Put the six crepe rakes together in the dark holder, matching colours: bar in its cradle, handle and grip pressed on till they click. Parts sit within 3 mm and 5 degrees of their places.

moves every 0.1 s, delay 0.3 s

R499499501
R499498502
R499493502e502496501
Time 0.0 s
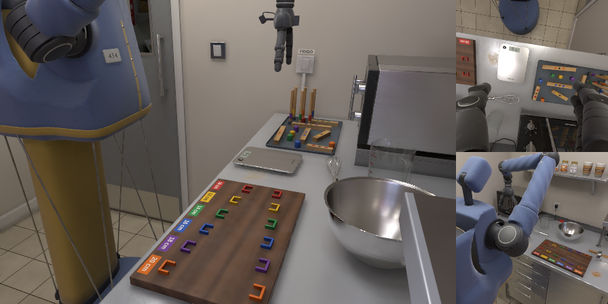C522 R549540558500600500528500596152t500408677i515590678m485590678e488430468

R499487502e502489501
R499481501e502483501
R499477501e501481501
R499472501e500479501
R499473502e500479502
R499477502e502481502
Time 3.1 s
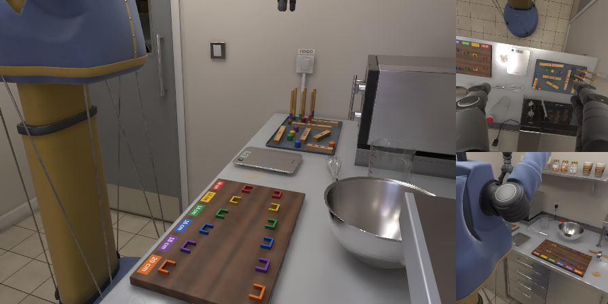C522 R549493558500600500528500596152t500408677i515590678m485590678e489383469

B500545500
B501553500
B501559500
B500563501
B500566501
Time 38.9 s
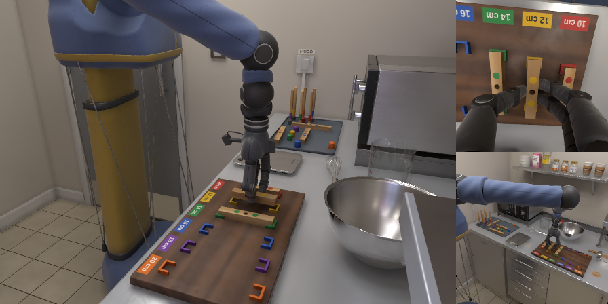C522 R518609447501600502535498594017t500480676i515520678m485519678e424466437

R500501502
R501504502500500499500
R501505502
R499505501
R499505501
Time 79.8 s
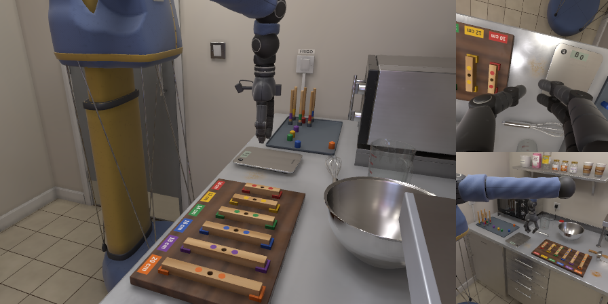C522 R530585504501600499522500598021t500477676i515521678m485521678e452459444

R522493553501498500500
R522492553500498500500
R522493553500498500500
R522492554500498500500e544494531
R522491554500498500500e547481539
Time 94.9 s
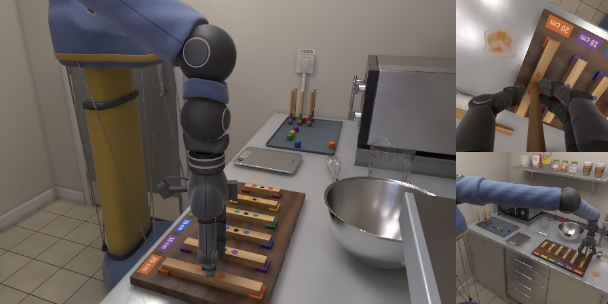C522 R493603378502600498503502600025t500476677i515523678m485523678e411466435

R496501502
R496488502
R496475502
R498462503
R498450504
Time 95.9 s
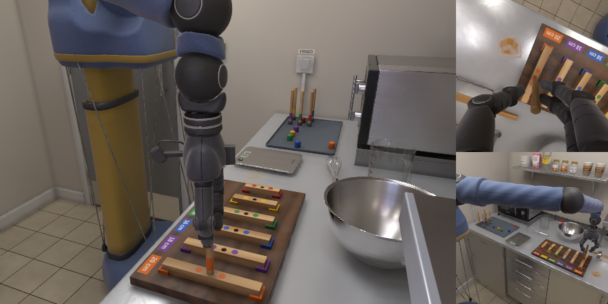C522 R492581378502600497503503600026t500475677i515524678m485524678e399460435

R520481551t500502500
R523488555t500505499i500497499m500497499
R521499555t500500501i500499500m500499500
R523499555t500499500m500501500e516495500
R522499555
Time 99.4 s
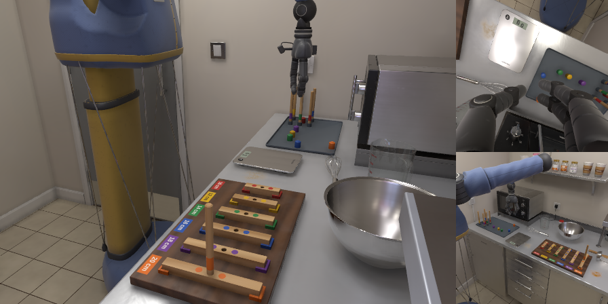C522 R567563558501600497503503600021t500478676i515521678m485521678e503437482

R521498554
R521498553e527496547
R521498553500500500500e526488554
R522497554e524493553
R521498554e521503548
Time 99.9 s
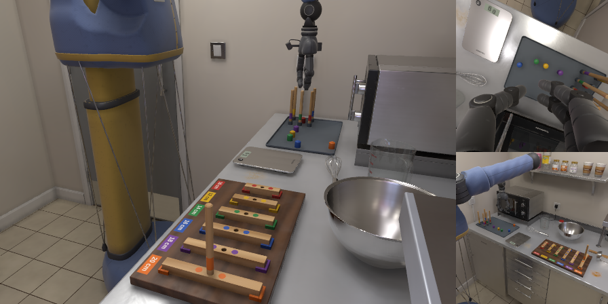C522 R578563586500600497503503600021t500478676i515521678m485521678e520438505

R521498553e519507547
R522498552e518508550
R522498553e516508551
R521499554e514509552
R521499555e512510554
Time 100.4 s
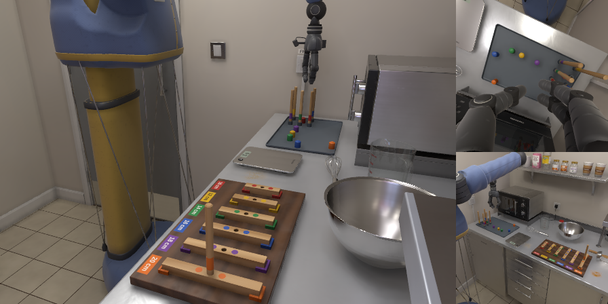C522 R590563613500600497503503600021t500478676i515521678m485521678e532435533

R521501553e510511555
R518511547
R514523538
R508526522
R503521507
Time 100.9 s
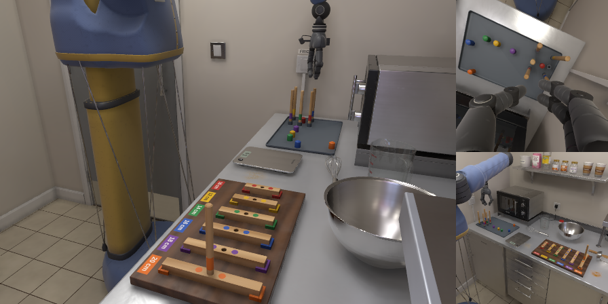C522 R601563641500600497503503600021t500478676i515521678m485521678e539439562

R500511499501500499500
R498504498
hold
hold
hold
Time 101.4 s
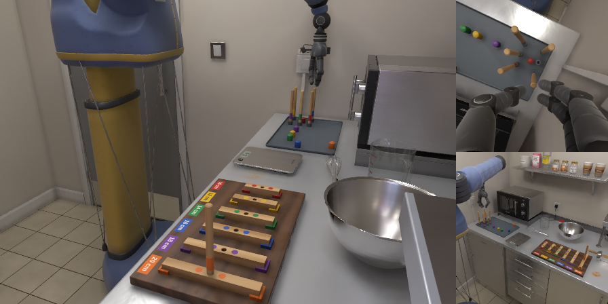C522 R606573652500600497503503600021t500478676i515521678m485522678e541448574

hold
R499499500
R499499499
hold
hold
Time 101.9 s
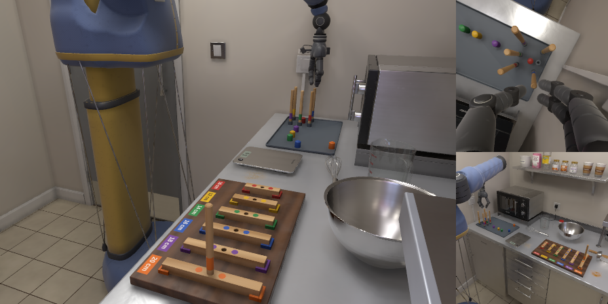C522 R605573651500600498503502600021t500478676i515521678m485522678e541448573

hold
R499507501
R499518501499499500500
R498534501
R499546501e502532512
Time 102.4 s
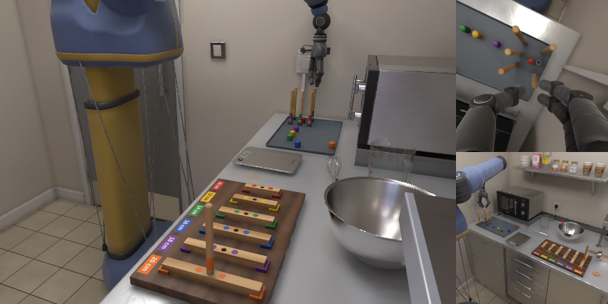C522 R606574651500600498503502600021t500478676i515521678m485522678e541449573

R499554501500500500500e502538512
R499553501t500504500i500497500m500496500e501538513
R498543500i500496500m500495500
R498531500t500504500
R498520500t500504500i500496500m500495500
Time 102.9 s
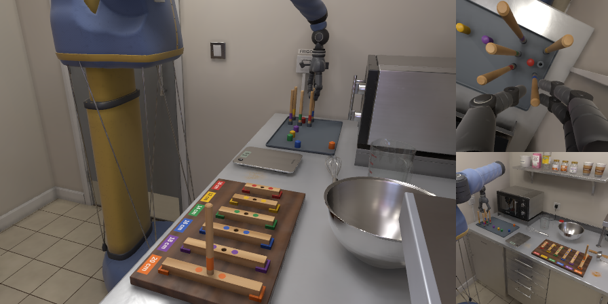C522 R606596651499600497502503600021t500478676i515521678m485521678e542465578

R498512500t500504500i500496500m500495500
R499505500t500504500i500496500m500495500
Rt500504500i500496500m500495500
Rt500504500i500496500m500495500
Rt500504500i500496500m500495500
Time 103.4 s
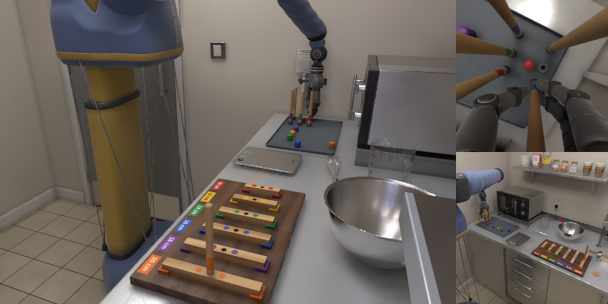C522 R605608651500600497502503600009t500484676i515516678m485515678e541472580

Rt500501500i500501500m500499500
Rt500503499i500498499m500499499
R499501500t500505497i500496498m500497498
R499494500t500507497i500494498m500496498
R498484501
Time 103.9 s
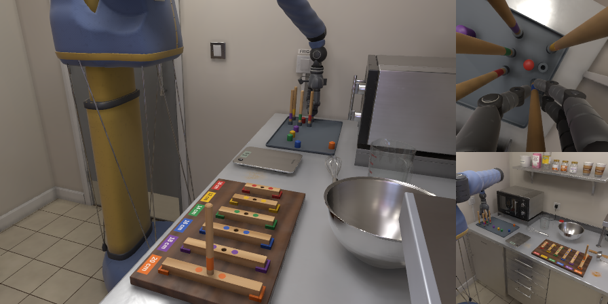C522 R605608651500600497502503600001t500488677i515513678m485510678e541472580

R498466501t500506497m500495498
R499450501e501468494
R499442500t500506497i500495498e500461493
R498441499
R496442493
R492447486
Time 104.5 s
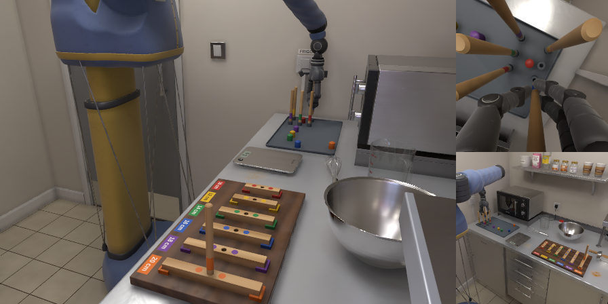C522 R606596651500600497502503600000t500489676i515512678m485507677e542463577

R488455472e494469467
R483465462e492473458
R479477453e491481452
R477486449e489487448
R476492448e487491447
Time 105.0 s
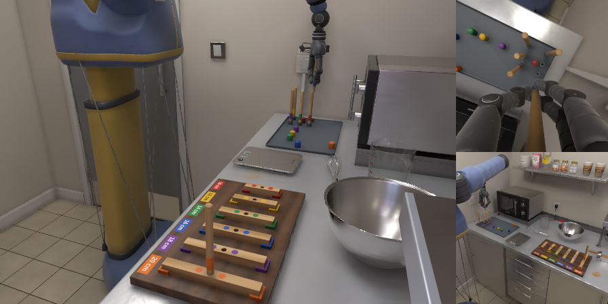C522 R603569645501600497502503600000t500490676i515512678m485506677e540444566

R476494448e485494447
R476495449e484494451
R477495449e482494452
R477496449e480494453
R477498449
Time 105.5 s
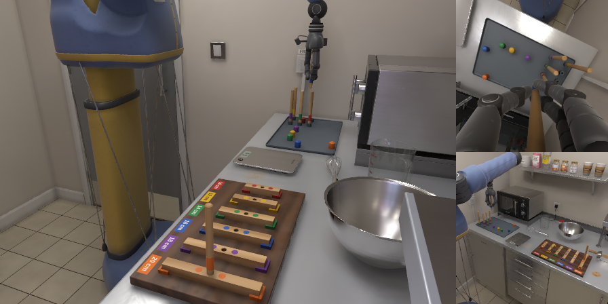C522 R591561616501600498502502600000t500490676i515512678m485506677e531434532

R476499449
R476500450
R477502450e474499457
R477504450e473500459
R477505450e471501459
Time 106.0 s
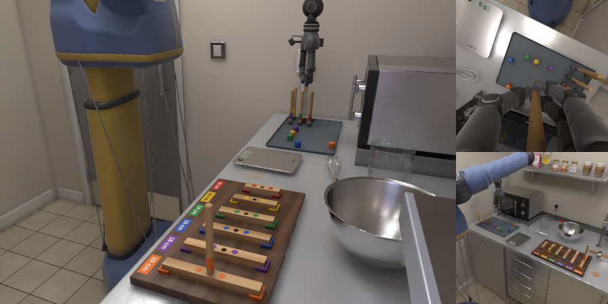C522 R580560591500600498502502600000t500490676i515512678m485506677e522432511

R477506450e470504460
R477506450e469504462
R477507450e467505462
R477506450e466505464
R477507450e464504465
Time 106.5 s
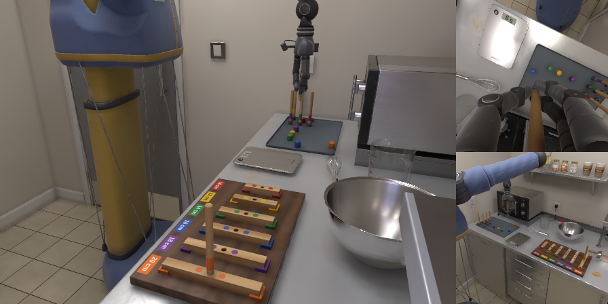C522 R569563564500600498502502600000t500490676i515512678m485506677e507431489

R477506450e463507466
R477506450e462506468
R477506450e462507470
R477507450e460506471
R477507450e460507473
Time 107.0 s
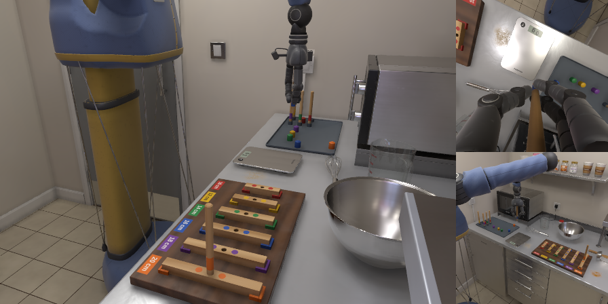C522 R557567536500600498502502600000t500490676i515512678m485506677e488433469

R477507450499500500500e460508475
R477505450e458512475
R477506450e455522474
R477506450e455524476
R477507450e457518480
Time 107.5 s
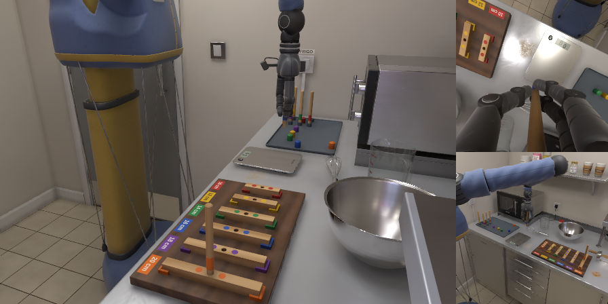C522 R545571506500600498502502600000t500490676i515512678m485506677e462437452

R477506450e461509485
R477506450e462508487
R478506450e462509488
R477507450
R477506450e461520489
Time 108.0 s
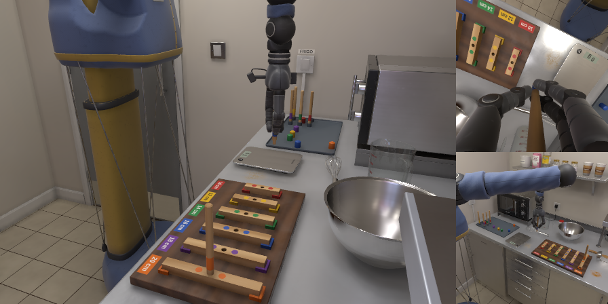C522 R533576479500600498502502600000t500490676i515512678m485506677e440445441

R477506450
R476507450
R477506450
R477506450e473507496
R477506450499500499500e478505498
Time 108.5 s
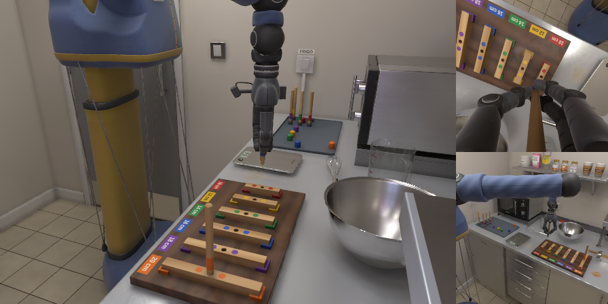C522 R523579454500600498502502600000t500490676i515512678m485506677e424452437

R477506450
R478508451
R481516457
R484526467
R491527482e504515499
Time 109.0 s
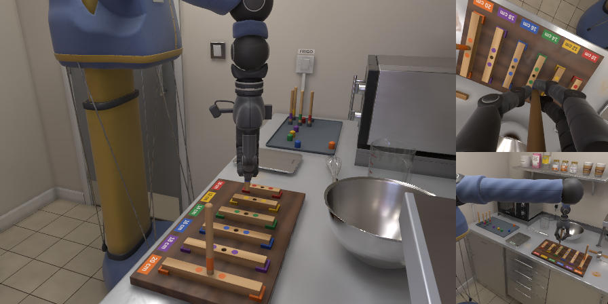C522 R511584427501600498502502600000t500490676i515512678m485506677e410455435

R496520494
R499510501
hold
hold
hold
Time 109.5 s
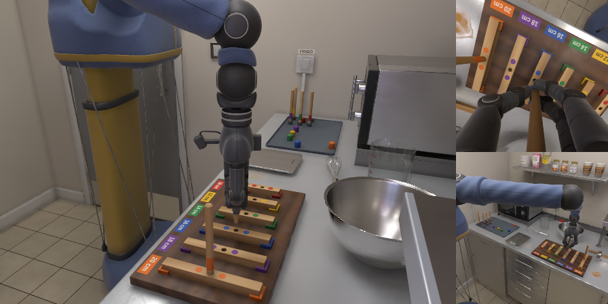C522 R505595412500600498502502600000t500490676i515512678m485506676e408461435

hold
R499499501
R500500501
R501501501499501501500
R501503501
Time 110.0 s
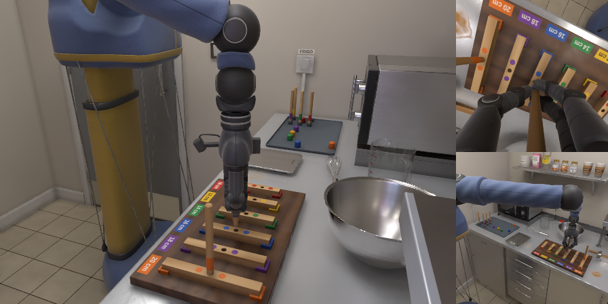C522 R505596412501600497502503600000t500490676i515512678m485506676e408461435

R500505502
R499506502
R499506501499500500500
R499505501
hold
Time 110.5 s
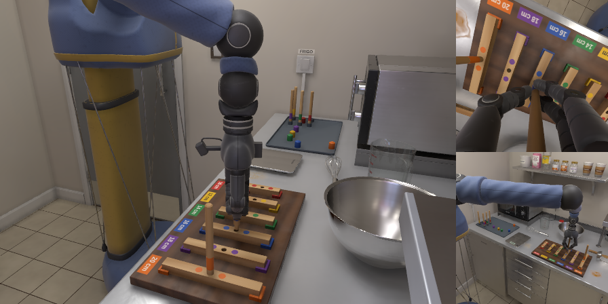C522 R506599412500600497502503600000t500490676i515512678m485506676e410462435

Rt500505498m500499499
hold
Rt500504499i500497499m500499500
Rm500499500
hold
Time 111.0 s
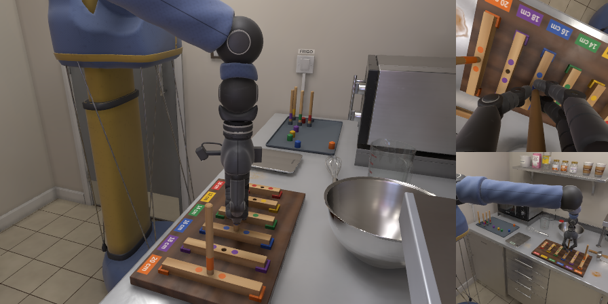C522 R506601412500600496502504600000t500490676i515512678m485506676e411463435

R499497502i500496499
hold
hold
hold
R500502502
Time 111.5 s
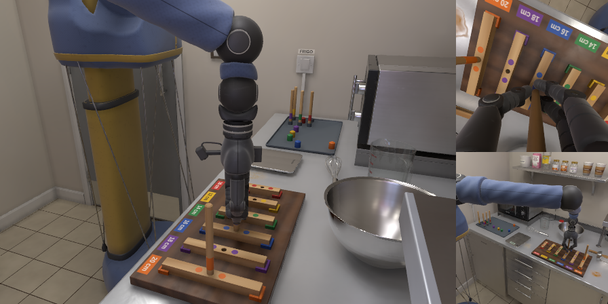C522 R506601412500600496502504600000t500490676i515512678m485507677e411463435

R500507502
R499510502t500500499i500499499m500503500
R499510501t500491500i500506500m500511501
R499511501t500486501i500511501m500517502
R499514501t500486501i500512501m500516502
Rt500492500i500510500
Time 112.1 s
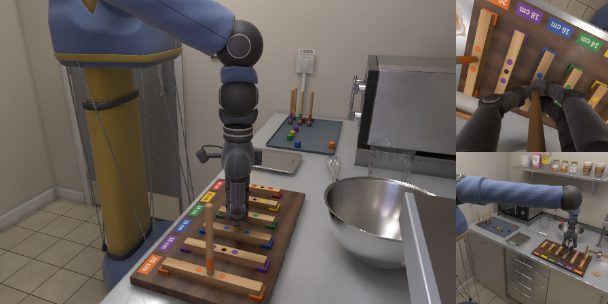C522 R506603412500600496502504600000t500489676i515512677m485507676e412464435

Rt500497500i500504500m500504500
R497514500i500501500m500501500
hold
R497512501i500499500
R497501501
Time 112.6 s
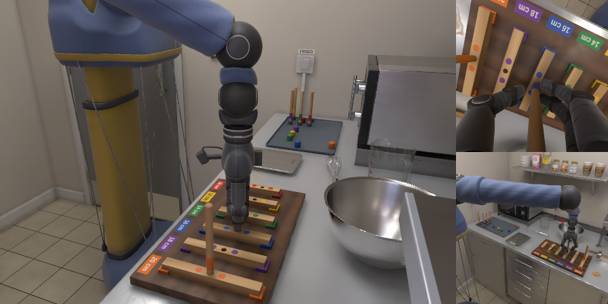C522 R506603412501600496503504600027t500475676i515525678m485524678e413464435

R497488501
R498474502
R499461504
R498450504
R498443504
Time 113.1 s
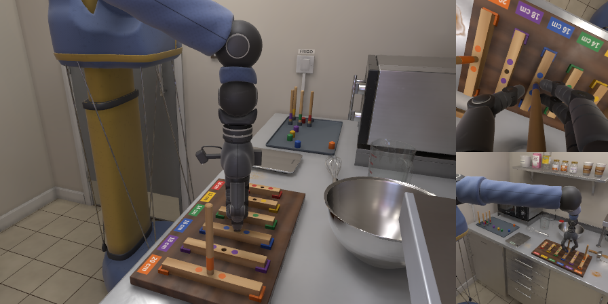C522 R506602411500600496503504600026t500475677i515524678m485524678e412464435

R500441505
R504444510m500499500e500485501
R510456524501500501500t500503499i500497499m500497499
R516469540t500503500i500497500m500497500
R518484551t500503499i500498499m500498499
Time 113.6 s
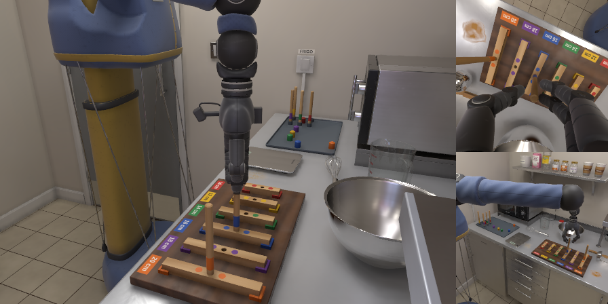C522 R506575413501600495502504600026t500475677i515524678m485524678e402457435

R519494555t500505499i500496499m500496499
R520498556t500500501i500499500m500499500
R520498556t500499501i500500501m500500501e528495502
R520499556e530492503
R520498556e532493504
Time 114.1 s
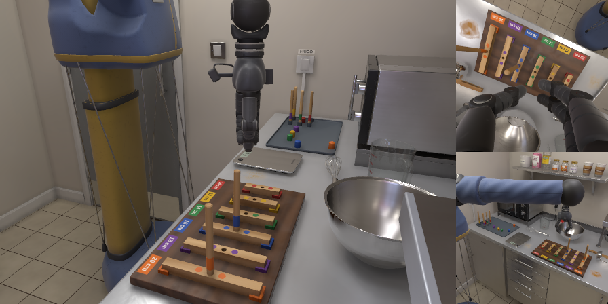C522 R513564432500600496502504600020t500478676i515521677m485521677e407454435

R520499556e533494505
R520498556e536486507
R520498555e538485509
R520497555e539490510
R519499555e539494511
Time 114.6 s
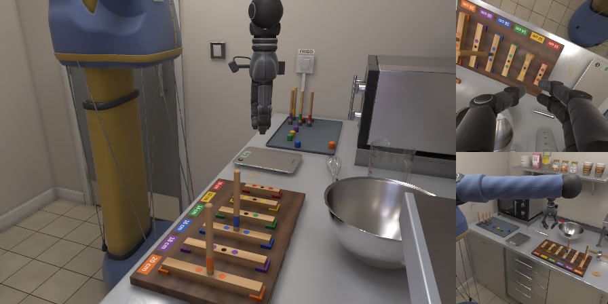C522 R524564461500600495503505600021t500477677i515521678m485521678e423450437

R520497555
R519498555501500500500
R519498555
R520498556e542497517
R520498556e544492521
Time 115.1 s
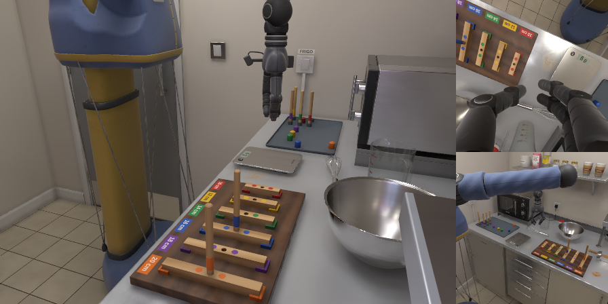C522 R535564492500600496503504600021t500477677i515521678m485521678e450444445

R520497556e546484526
R519497555501500500500e544484528
R519497555e542491528
R519498555e541499528
R519498555e541501530
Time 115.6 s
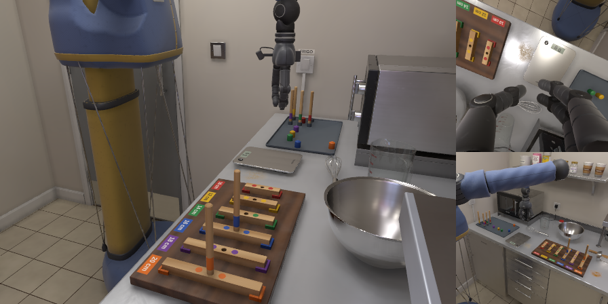C522 R545564518500600496503504600021t500477677i515521678m485521678e469439455

R520498555e541502533
R519498555e539502534
R520497555e537504534
R520497555e536504536
R519499555e535504538
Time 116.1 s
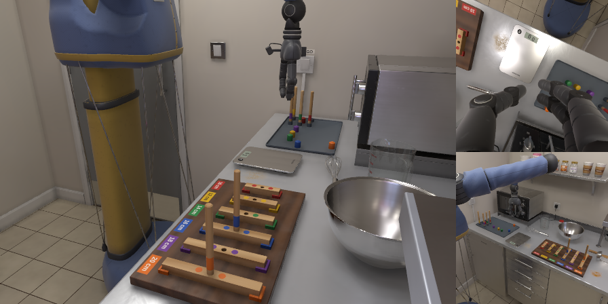C522 R555563546499600496503504600021t500477677i515521678m485521678e493436472

R519498556e534504541
R519498555e531505540
R520498555e530494547
R520498555e528486551
R519497556e526492550
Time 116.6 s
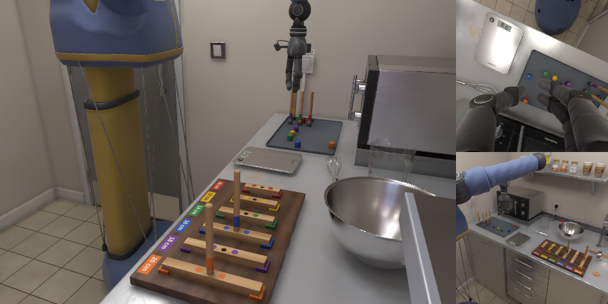C522 R565563575499600496503504600021t500477677i515521678m485521678e512436494

R519498555e523500546
R519498555e522506546
R520498555e520506547
R519499555e519508549
R519500554e517511549
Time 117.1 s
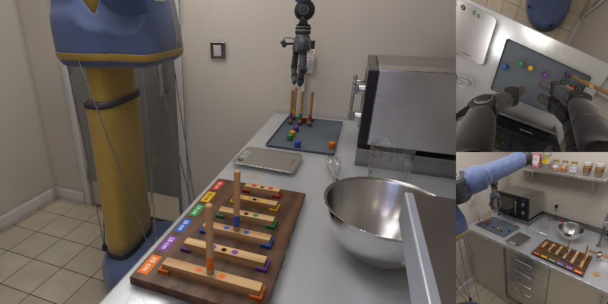C522 R576562604499600497503503600021t500477677i515521678m485521678e527433520

R517511548501500499500e515517544
R513523539e513522539
R507526523
R502521509
R499512501
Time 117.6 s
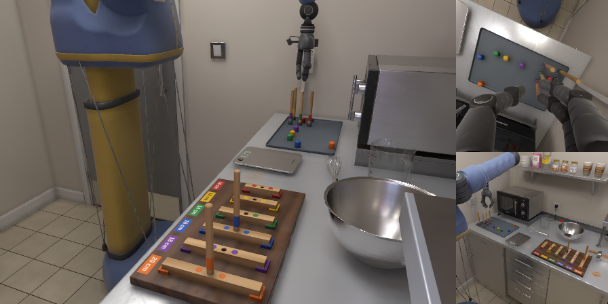C522 R586564631499600497503503600021t500477677i515521678m485521678e536437546

hold
hold
hold
R499499501
hold
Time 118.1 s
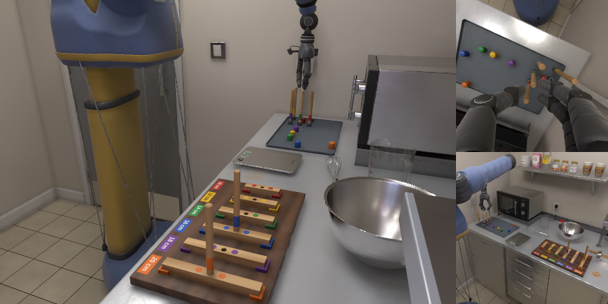C522 R588573637500600498503502600021t500477677i515521678m485521678e538444552

R499500500
hold
R499500500
hold
hold
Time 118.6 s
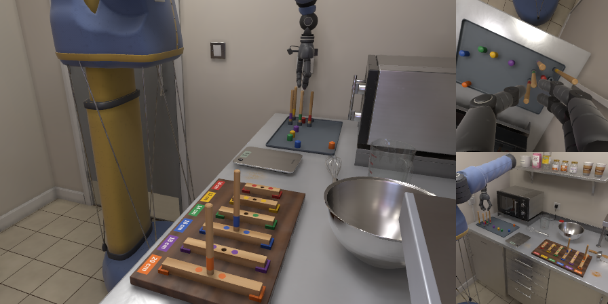C522 R588573637500600498503502600021t500477677i515521678m485521678e538444552

hold
R498507502
R498518502
R498534501
R499546501e505533510
R499554501e504536512
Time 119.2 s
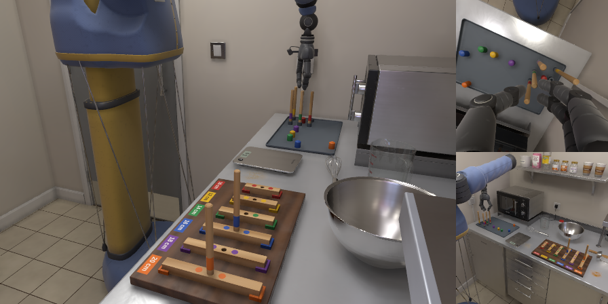C522 R588574637500600498503502600021t500477677i515521678m485521678e538445552

R499553502t500505500i500495500m500495500
R498544501m500494500
R500528500t500506500i500494500
R499520501t500506500i500494500m500494500
R498513501t500505500i500494500m500494500
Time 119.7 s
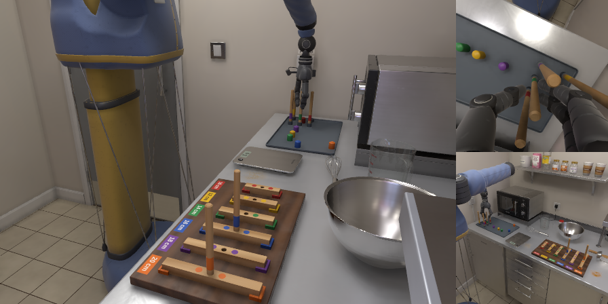C522 R587599637499600497503503600019t500478677i515520678m485520678e540461556

R499506501t500505500i500494500m500494500
Rt500506500i500494500m500494500
Rt500502499i500498499m500498499
Rt500504498i500497498m500497498
Rt500507496i500495497m500496497
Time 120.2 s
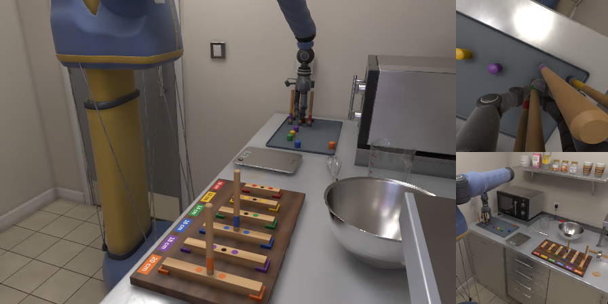C522 R588608637500600498503502600002t500486677i515512679m485511679e540468557

Ri500494497m500495497
R499501501t500508496i500493497m500495498
R499494501t500508497
R499483501
R499465501
R499450501e498467494
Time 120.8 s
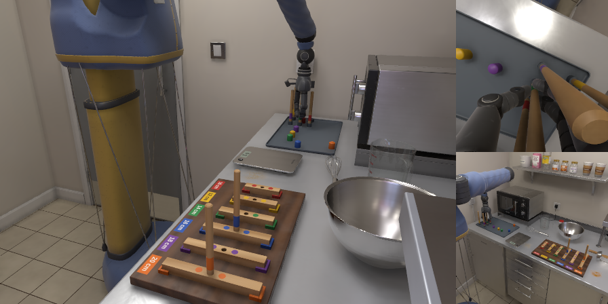C522 R588608637500600498503502600000t500488676i515509678m485507677e540468557

R498443499
R496443494
R492447484499499501500
R488455471
R484468460500499501500e487475461
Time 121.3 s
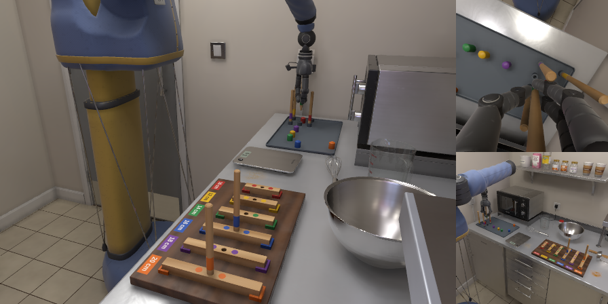C522 R587587636500600498503502600000t500489676i515509677m485508677e539455553

R482481452e484482453
R480490448500499501500e482489450
R479495447499498501500t500506497i500495498e481493452
R479496448t500505498i500496499m500497499e479493453
R479497449499499500500t500506497i500495498e477495453
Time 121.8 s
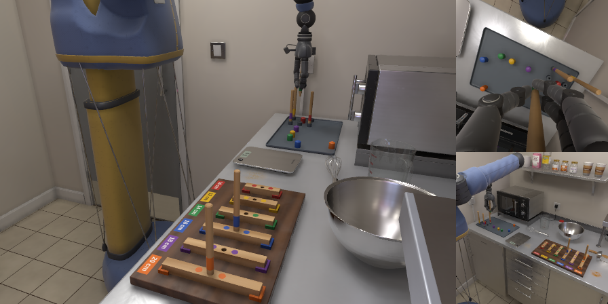C522 R580570617500600498501502600000t500489676i515509677m485508677e533440535

R479498449500499500500t500505498i500496499e475496454
R479499448500499501500
R479501448499498501500
R479502448e472500459
R479503448e469500458
